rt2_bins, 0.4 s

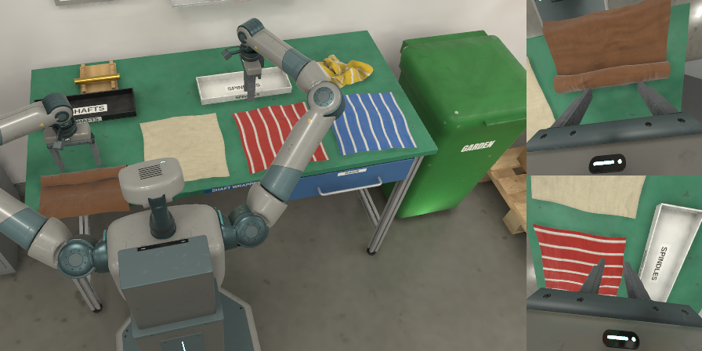R 588 -357 990, 0 0 -100, 100 1 0, 43. L 440 242 916, 1 0 -100, 3 100 0, 104. Base. Camera -653 -50 2195, 58 -18 -80, -23 -97 5

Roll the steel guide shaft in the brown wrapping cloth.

0 128 128 128 128 128 128 170 107 128 119 128 128 128 48 128 128 128
